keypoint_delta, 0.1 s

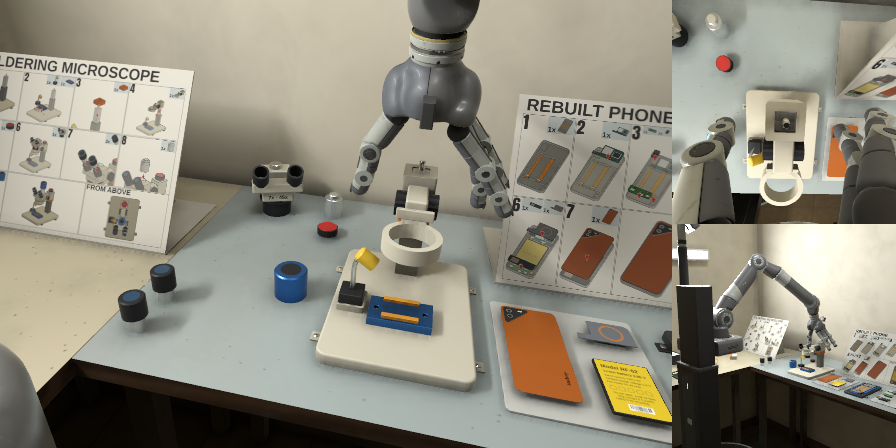R 126 239 567, 6 97 22, 98 -2 -21, 139, tips 0 -81 180, 30 110 169, 0 81 181, -30 111 168. Base. Camera 407, 3 47 88, 100 -5 0

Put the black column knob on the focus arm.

R500500500487500502513500496t500488496i500511491m500509497r500513490 B500500500
